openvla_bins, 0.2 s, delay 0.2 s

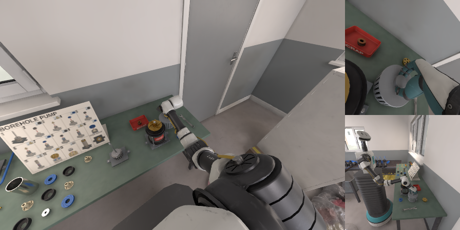R -42 2 875, -1 71 71, -44 -64 63, 31, tips 16 23 124, 24 69 125, 6 69 125, -9 41 57, -21 40 52. Base. Head -35 45. Camera 716, 0 -70 -71

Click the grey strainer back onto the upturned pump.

128 110 105 129 131 125 45 128 128 128 128 128 128 128 128 128 128 128 128 128 128 128 128 128 128 128 128
